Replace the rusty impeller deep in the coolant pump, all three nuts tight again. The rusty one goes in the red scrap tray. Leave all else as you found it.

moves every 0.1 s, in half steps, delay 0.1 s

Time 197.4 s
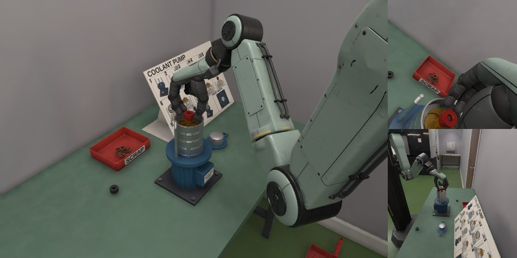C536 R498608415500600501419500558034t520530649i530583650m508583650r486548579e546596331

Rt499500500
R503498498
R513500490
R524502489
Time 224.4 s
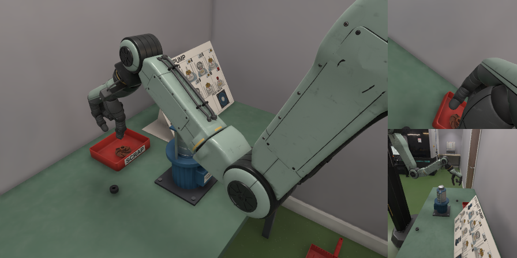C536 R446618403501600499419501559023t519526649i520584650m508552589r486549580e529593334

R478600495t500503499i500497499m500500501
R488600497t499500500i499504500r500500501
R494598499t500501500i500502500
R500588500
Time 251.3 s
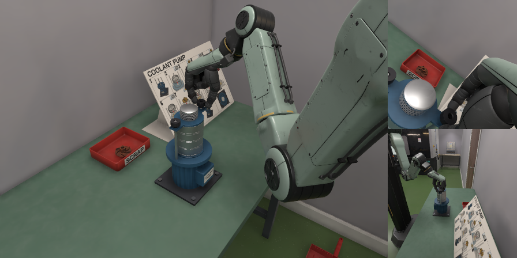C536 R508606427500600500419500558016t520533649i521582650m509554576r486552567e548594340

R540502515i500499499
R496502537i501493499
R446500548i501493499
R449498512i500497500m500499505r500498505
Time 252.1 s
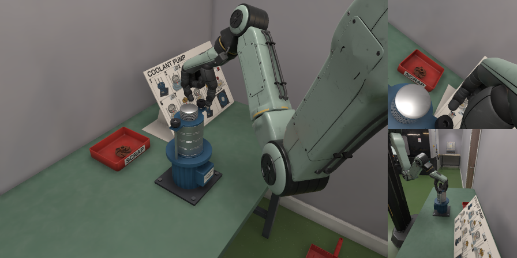C536 R503606428500600500419500558026t514522649i520582650m509553583r486549574e546593342

R547502456t506510499
R545502490t501503500m500500502r500500502
R525500529t499500500r500500502
R529500540t498498500m500500502r500500502
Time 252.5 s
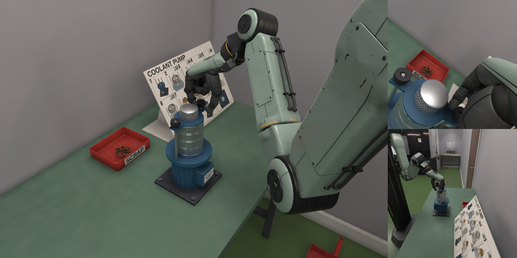C536 R508607423499600500418499558018t522532649i521585650m508553586r486549577e548594338

R540500537i498494499m500500502
R499500544t499499500i499490499
R449498545i500492499
R449498510i500499500m500500501r500500501
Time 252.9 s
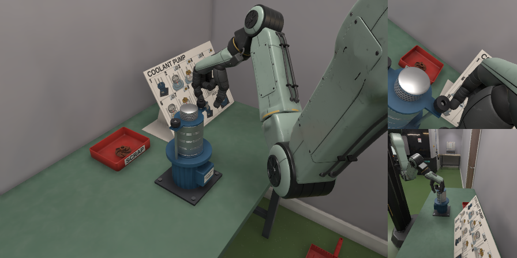C536 R512607431500600500419500558018t520530648i520582650m508552588r486549578e548593344

R474500470i500501500m500500501
R472500461
R464500464t507503500i500501500
R502502458t509508500
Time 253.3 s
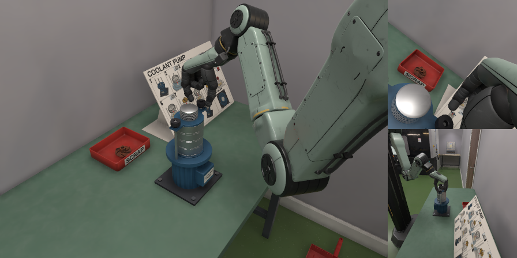C536 R503606428500600500419500558026t514522649i520582650m508552589r486549579e546593342

R545502454t506510499
R545500490t501503500
R526500530t499500500
R531500542t498499500
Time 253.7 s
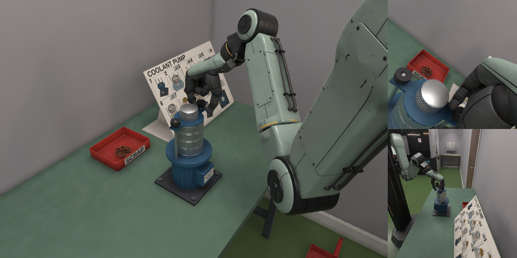C536 R508607422500600501419499558017t522532648i521583650m508553589r486549579e548595336

R538500539t498499500i498494499
R499500544i499490499
R449498545i500492499
R448498508i500499500m500500501r500500501
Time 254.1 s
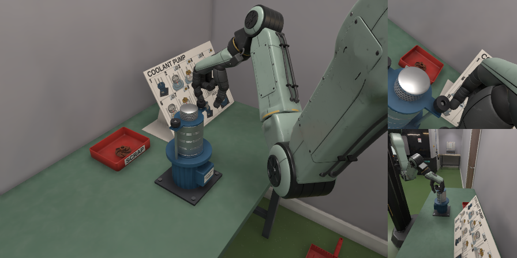C536 R510607433499600500419500558018t520530649i520582650m508552589r486549579e547592346

R472500468
R472500461i500502500
R466500466t507502500
R502500458t509508500
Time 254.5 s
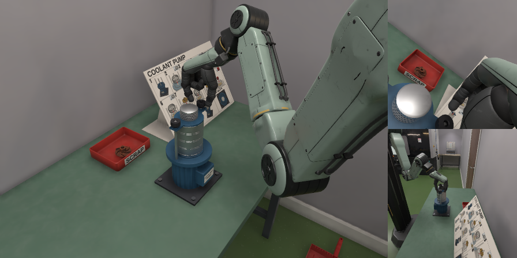C536 R503607428500600500419500558026t514522649i520582650m508552590r486549580e546593341

R544502455t507510499
R544502491t501503500
R526500530t499500500
R531500542t498498500i499499500
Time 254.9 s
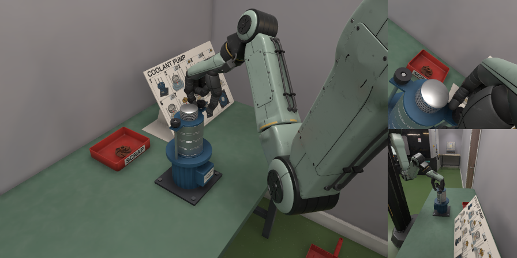C536 R508607423499600500418499558018t522532649i521585650m508552590r486549580e548594338

R540502537t498499500i498494499
R498500542i499490499
R449498545i500492499
R449498510i500499500
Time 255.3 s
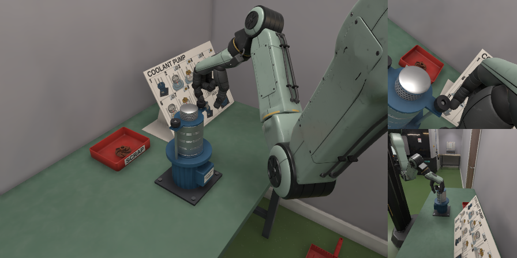C536 R510607432499600500419500558018t519530649i520582650m508552590r486549580e547592346

R472500471
R470500462i500502500
R464500464t507502500
R502500458t510508500
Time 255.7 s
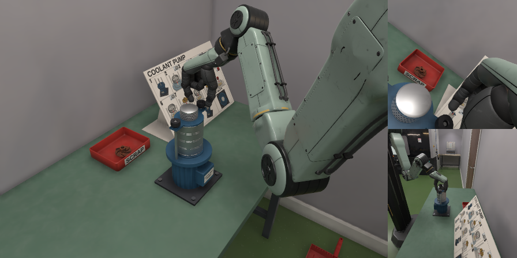C536 R503607428500600500419500558026t513522649i520582650m508552590r486549580e546593341

R545502454t507510499
R545502490t501503500
R525500531t498500500
R531500542
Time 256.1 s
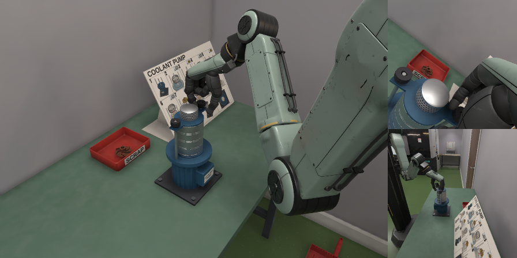C536 R508607423499600501418499558018t521531649i521585650m508553590r486549580e548594338

R538500539i498494499
R498500542i499490499
R449498545i500493499
R449498510i500499500
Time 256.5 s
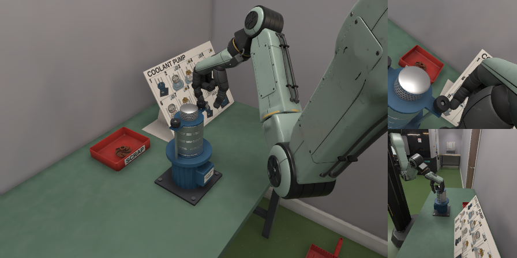C536 R512607431500600500419500558018t520531649i520583650m508552590r486549580e548593343

R472500471i500501500
R472500461t502500500
R464500464t507502500
R502500458t509507500
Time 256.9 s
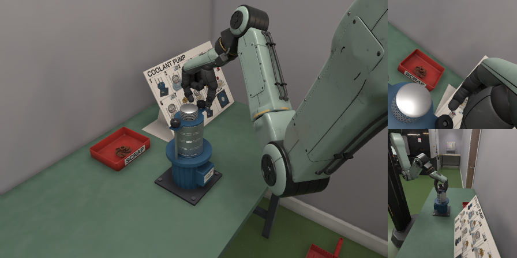C536 R503607428500600500419500558026t514522649i520582650m508552590r486549580e546593341

R545502454t507510499
R544502491t501503500
R525500531t499500500
R531500542t497499500
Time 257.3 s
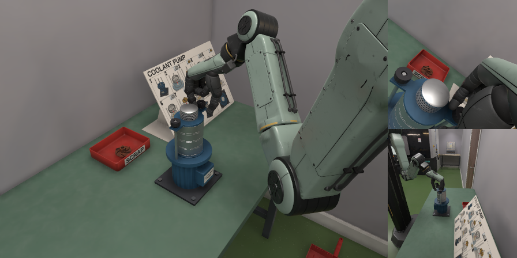C536 R508607423499600501418499558018t522531649i521585651m508552590r486549580e548594338

R540500537t498499500
R498500542i500490499
R449498545i500492499
R449498510i500498500
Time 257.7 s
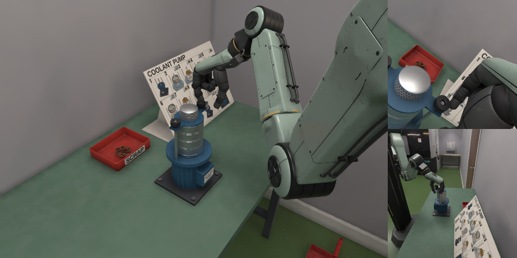C536 R510607432499600500419500558018t519530649i520582650m508552590r486549580e547592346

R476500470i500501500
R501500463
R510500474t506502500
R509500488t504502500
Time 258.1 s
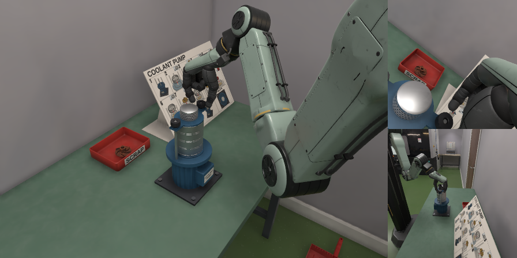C536 R507607428500600500419500558019t518529649i520581650m508552590r486549580e547593341

R502502499t501501500
hold
Rt499500500
R503498498
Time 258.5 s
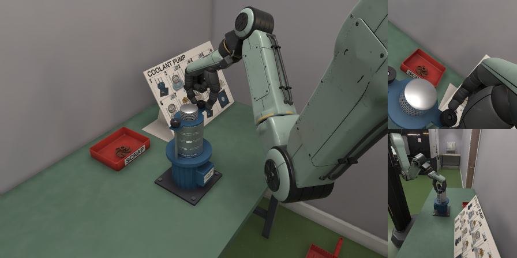C536 R507607428500600500419500558017t520530649i520581650m508552590r486549580e547594341

R509498493
R518500491
R534502501
R538502516
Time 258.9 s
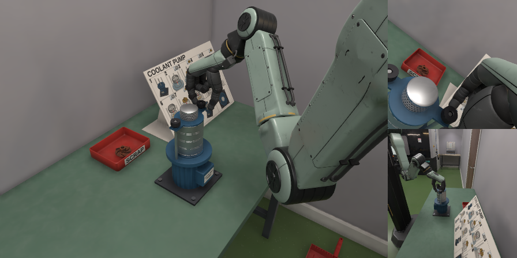C536 R510607427500600501419499558020t519530649i520587651m508552590r486549580e549594340

R496502537i500493499
R448500547i500493499
R450500511i500498500
R474500470i500500501
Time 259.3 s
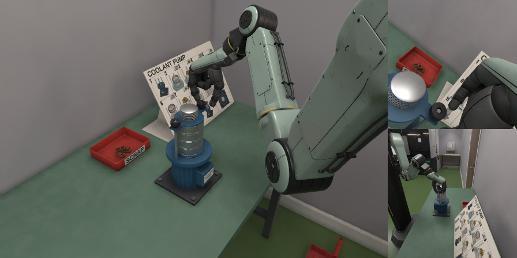C536 R506607434500600500419500558018t519530649i520581650m508552590r486549580e546592346

R473498460i500501500
R466498463t508502500
R502500458t510508500
R547502456t507510499
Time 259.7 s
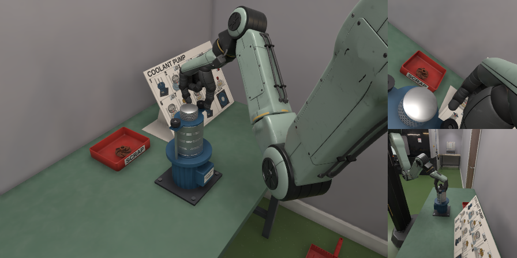C536 R503607427500600500419500558025t516523649i520582650m508552590r486549580e546593341

R545502490t501503499
R525500529t498500500
R532500541t497498500
R540500537i499494499
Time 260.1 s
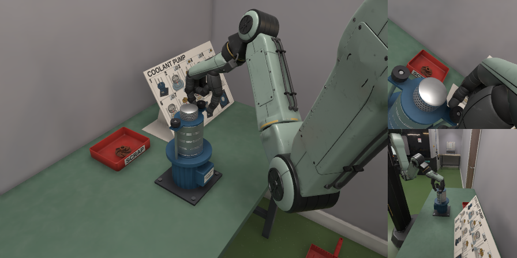C536 R509607425499600501418499558020t521531648i521589651m508553590r486549580e549594340

R499500541i499490499
R449498545i500492499
R449498510i500499500
R474500470i500501500
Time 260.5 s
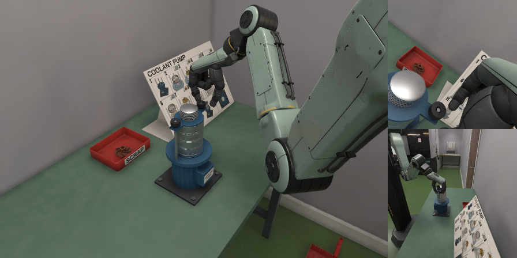C536 R508607433500600500419500558017t519530648i520581650m508552590r486549580e547592346

R472500461
R466500466t507503500
R502500458t509508500
R544502452t507510499
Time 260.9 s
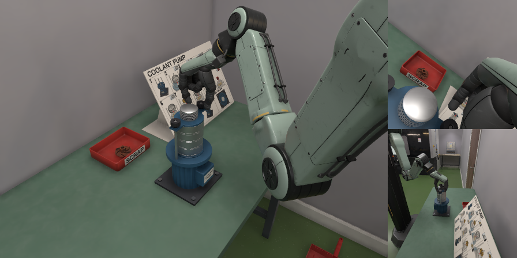C536 R503607427500600500419500558025t516523649i520582650m508552590r486549580e546593341

R545502490t501503500
R526500530t498500500
R532500541
R540500537t498499500
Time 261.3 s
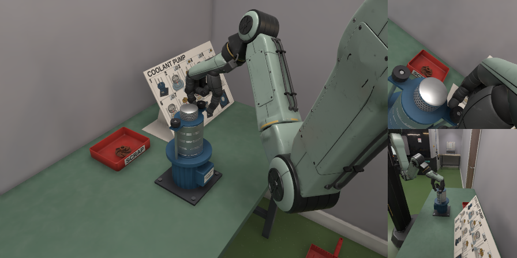C536 R509607425499600501418499558020t521531649i521589651m508552590r486549580e549594339

R499500544i499490499
R450498547i500491499
R451498508i500498500
R478500469i500501500
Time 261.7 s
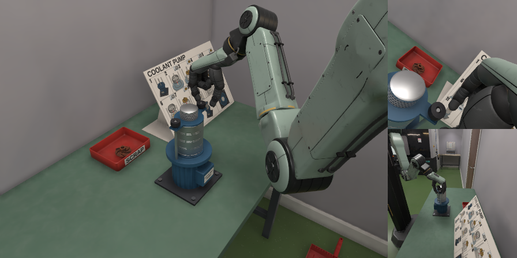C536 R508608433500600500419500558017t519530649i520581650m508552590r486549580e547592346

R501500463
R513498474500496500500t506501500
R510498490500474500500t504502500
R502500499500452500500t501501500
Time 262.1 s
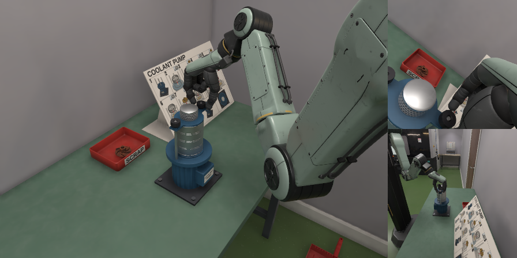C536 R507607428500600500418500557018t519530649i520582650m508552590r486549580e547593341

R498500504498442501500
R500498503498444501500t499500500
R501496502500464500500
hold
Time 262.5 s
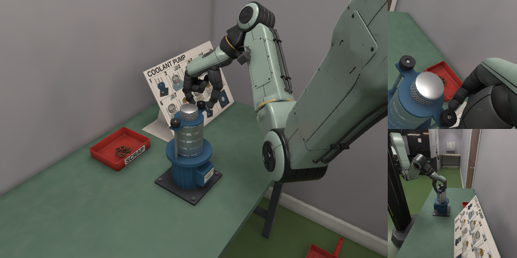C536 R507607428500600500402500521018t520530649i520582650m508553590r486549580e548590350

hold
hold
R498502501t500501500i500498500
R498504501t500505500i500495500
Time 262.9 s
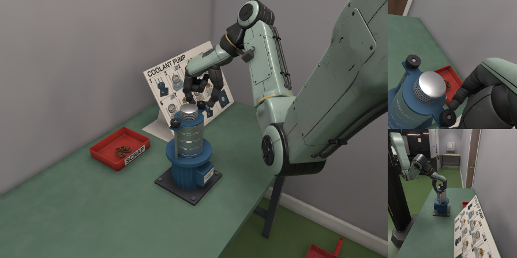C536 R507607428500600501401500515017t519530649i520582650m508553590r486549580e547589352

R499504498
Rt500504500i501495500
Rt500501500i500499500
R500500500500506500500t502519495i503480494m500500498r500500498
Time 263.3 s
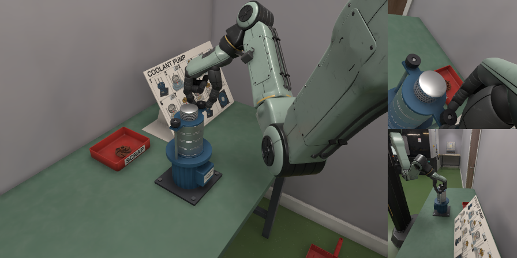C536 R507608428500600501401500515012t519534649i520578650m508552590r486549580e547589352

R500500500500532500500t505539484i507462482m500499496r500500496
R502500499500560500500t507552472i511450470
R500500497500574500500t508549474i510454473m500500496r500500496
R500498497500576500500t510549474i510452473m500500496r500500497
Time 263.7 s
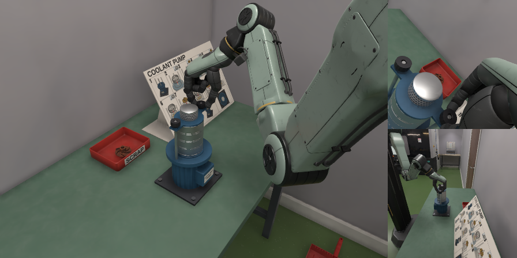C536 R507608428500600500408500538007t517537648i521575650m508552587r486549577e548592346

R500498500500576500500t512550473i510450471m500500496r500500497
R501498502502570499500m500500496r500501497
R500498500502544499500t514549473m500500496r500501497
Rt514547475i509451472m500500496r500501497
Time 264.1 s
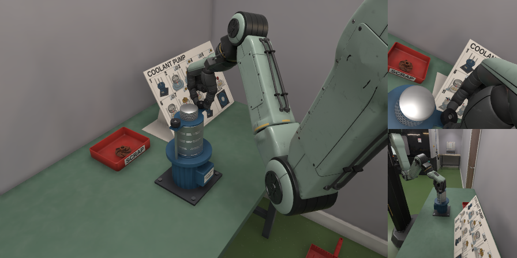C536 R507608427500600500446500584006t514539647i522576650m508552581r486549572e546596334

Rt514541481i508456478m500500496r500501497
Rt515543479i508455477m500501497r500501497
Rt511535485i506463483
Rt503513496i502487496m500500501r500500501
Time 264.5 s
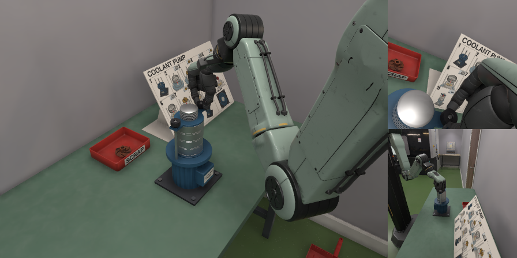C536 R507608427500600500448500585007t516538648i522576650m508553577r486551569e546596333

R500496500t498500500i501500500r500499502
Ri501501500
Rt499500500i500501500m500500501
R500498500t500501499
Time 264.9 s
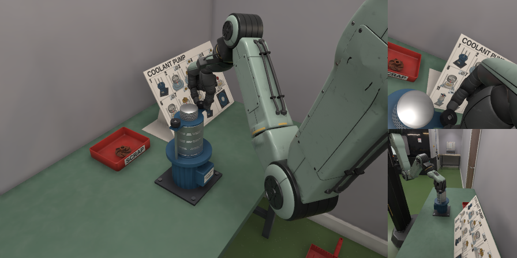C536 R507608428500600500448500586011t514535648i522578650m508552578r486550570e546595334

Rt500499499i499502500
Rt502494500i499506500m500499504r500499503
R500498500t504493501i498507500m500500507r500499506
R500482500t505495501i498504500m500500507r500499507
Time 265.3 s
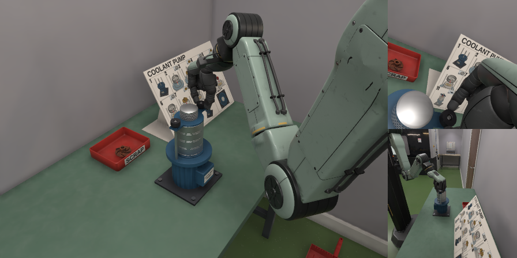C536 R507607428500600500448500586015t515532648i521582650m508552580r486549572e546595334

R500466497t504499501i499500500m500501507r500500506
R492456486500492500500i500498500m500500503
R478454472500482500500i500497500m500500503r500500502
R461468447500474500500i500498500
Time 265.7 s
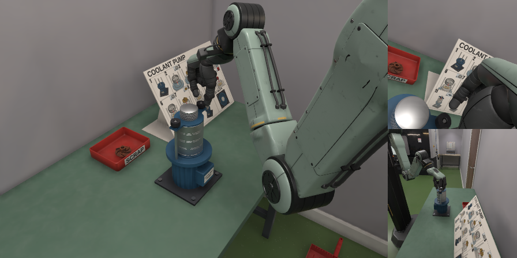C536 R506600426500600500445500583019t519530649i520584650m508552588r486549579e545594337

R446486425500468500500
R440500417500464500500
R442512421497466500500
R461532444497474500500
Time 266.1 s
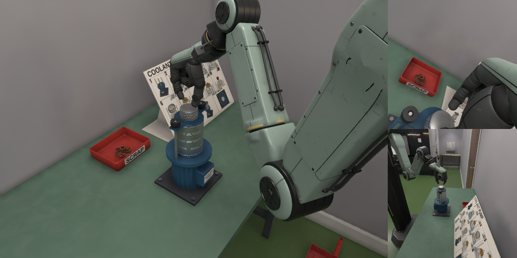C536 R496597412500600501428499570018t519530649i520582650m508552589r486549579e544595333

R480548472498482501500
R491548489
R500538497
R508520494
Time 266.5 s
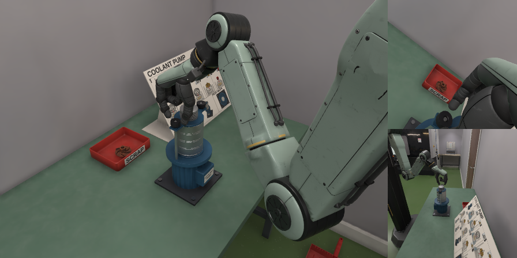C536 R490606404500600500419500559018t519530649i520582650m508552589r486549579e546597325

R518506491
R533500500
R537502514
R496502537i500492499
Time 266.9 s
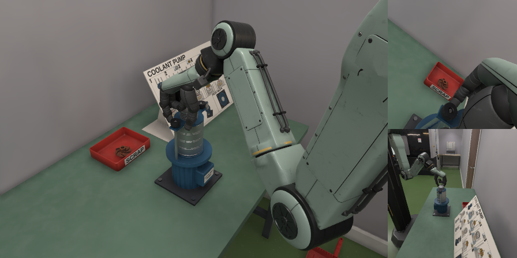C536 R494608404500600501419499559021t519530649i519589651m508552589r486549579e548598323

R449500545i501492499
R452500513i500498500
R480500472
R505498461i500501500
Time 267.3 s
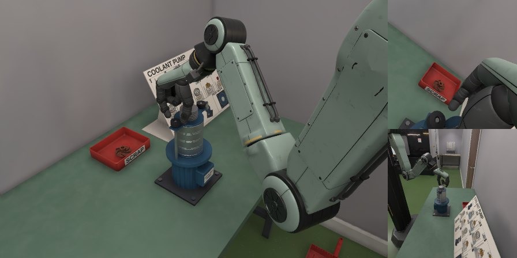C536 R488608409501600500419501559019t515529649i520581650m508552589r486549579e545597327

R513498472501494502500t507502500i500501500
R509498488500470500500
R502502499499444498500t501501500
R499500506499432498500
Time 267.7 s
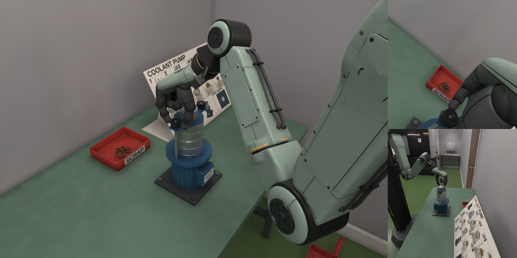C536 R490608403500600501411500545018t520530649i520582650m508552589r486549579e546597328

R500498503498434501500t499500500
R500496500498460501500
hold
R500498500500498500500
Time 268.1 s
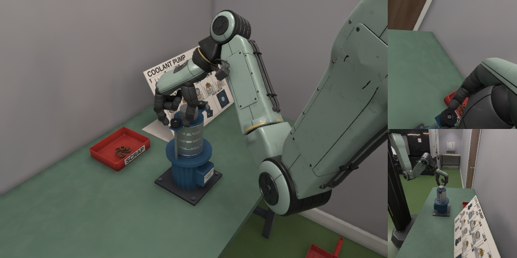C536 R490608404500600501400500509018t520530649i520582650m508552589r486549579e544595336

hold
hold
R503502500t500502500i500498500
R503504498t500505500i500495500
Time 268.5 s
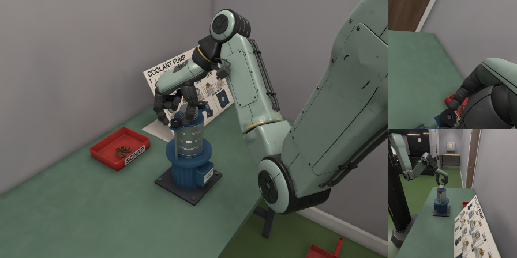C536 R490607404500600501400500508018t519530649i520582650m508552589r486549579e544595336

Rt500505500
R500500500t500505500i500498500
Rt500504500i500500499
R500500500500506500500t500504500
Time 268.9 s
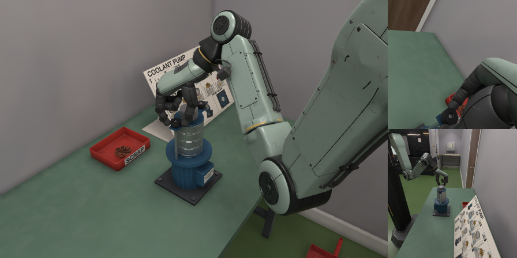C536 R490608404500600501400500508011t520535649i520580650m508552589r486549579e544595336

R500500500500534500500t501509497i502488497
R500500500500566500500t503529489i506468489m500500497r500500497
R500500497500580500500t506546476i509452476m500500496
R500500497500582500500t508551472i509449471r500500496
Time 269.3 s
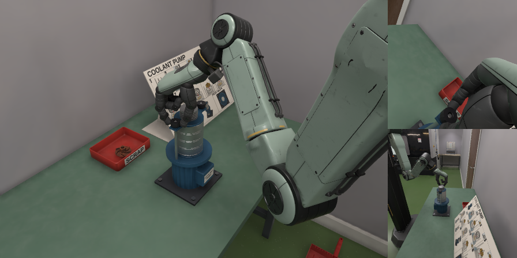C536 R490608404500600500406500534008t519538648i522578650m508552588r486549579e545596330

R500498497500578500500t512550472m500500496r500500497
R502498499502576499500m500500496r500500497
R501498502502574499500t516549473m500500496r500501497
R501498502502572499500t515548473i509449471m500500496r500501497
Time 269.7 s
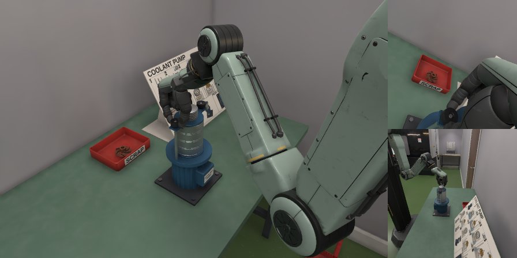C536 R490608403500600499442501582005t514540647i522577650m508552583r486549574e547598320

R501498502502554499500
R501498502502524499500t514549473m500500496r500501497
hold
Rt515549472m500501498r500501497
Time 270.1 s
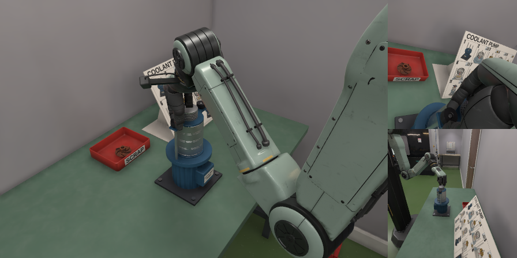C536 R490608403500600501477499597006t515540647i522577650m508552578r486550570e546598318

Rt515548474i509451473m500501499r500501498
Rt507525491i503474491r500500499
R501496504t499500500i501500500m500499501r500499501
Rt498500500i500501500r500499502
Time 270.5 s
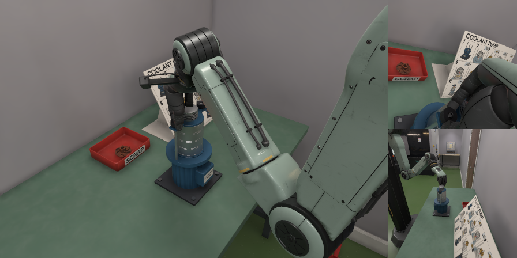C536 R490608403500600501477499597007t517539648i522577650m508553576r486551568e546598318

R501498502t498501499
Rt499501499i500501500
Ri500501500
Rt500496500i499506500m500500501r500500501
